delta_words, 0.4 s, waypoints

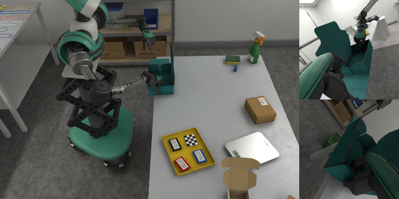R -11 1132 1245, 31 95 -3, 6 1 100, 3, tips 14 37 124, 22 54 124, 7 56 124, -10 43 55, -22 42 51. L -76 1053 1592, 2 89 -46, -45 42 79, 71, tips 15 12 123, 15 -105 124, 6 -44 75, -10 -40 66, -22 -39 59. Base. Camera 1917, -4 70 72, 100 6 0

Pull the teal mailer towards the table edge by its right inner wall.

R right 5 down 4 away 2 tipaway 1 cw 1 tipright 1 close 3t505520492i500493497m499496498r500500500l501499501 L tipaway 0 close 1t500500500i500500500m500500500r500499499l500500500 B500500500
